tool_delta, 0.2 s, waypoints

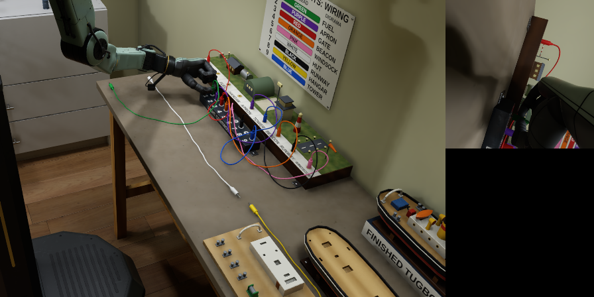R 63 866 1465, 80 36 -49, 54 -5 84, 0, tips 21 44 128, 25 67 130, 8 54 76, -13 52 67. Base. Camera 916, 6 60 79, 99 -10 0

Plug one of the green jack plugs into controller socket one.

R507497505500500499500t505515493i504485490m500500500r500500500 B500500500
